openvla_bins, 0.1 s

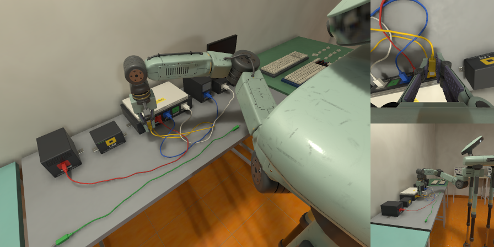R -145 4 756, 4 69 72, -94 27 -21, 15. Base. Camera 591, -6 -74 -67

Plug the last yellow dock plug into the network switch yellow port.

113 136 120 128 121 121 0 128 128 128
